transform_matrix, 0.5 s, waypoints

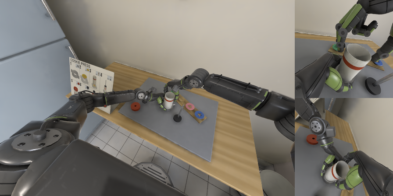R 528 58 139, -1 0 -100, 59 81 0, 67, tips 15 6 125, 24 88 125, 7 88 125, -10 41 64, -22 39 59. L 528 63 37, -13 -77 -62, -99 11 6, 67, tips 15 -5 124, 24 -84 125, 7 -90 125, -10 -42 56, -22 -42 51. Base. Camera 96 31 592, 60 25 -76, 39 -92 0
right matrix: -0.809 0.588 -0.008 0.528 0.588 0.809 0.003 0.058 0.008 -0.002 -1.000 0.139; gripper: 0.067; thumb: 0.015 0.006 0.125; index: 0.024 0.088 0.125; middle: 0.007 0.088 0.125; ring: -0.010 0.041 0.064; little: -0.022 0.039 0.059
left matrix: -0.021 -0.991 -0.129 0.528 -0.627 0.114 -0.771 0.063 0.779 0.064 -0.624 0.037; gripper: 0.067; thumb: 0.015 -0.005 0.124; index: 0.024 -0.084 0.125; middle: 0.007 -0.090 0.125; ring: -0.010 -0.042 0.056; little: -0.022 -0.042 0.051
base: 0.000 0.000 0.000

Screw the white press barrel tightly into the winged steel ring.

right matrix: -0.987 -0.161 -0.003 0.529 -0.161 0.987 -0.004 0.059 0.003 -0.004 -1.000 0.138; index: 0.024 0.089 0.125; ring: -0.010 0.040 0.066; little: -0.021 0.040 0.059
left matrix: -0.019 -0.991 -0.130 0.528 -0.626 0.113 -0.771 0.063 0.779 0.067 -0.623 0.037; gripper: 0.052; thumb: 0.018 -0.041 0.119; index: 0.023 -0.067 0.123; middle: 0.005 -0.072 0.122; ring: -0.010 -0.043 0.056
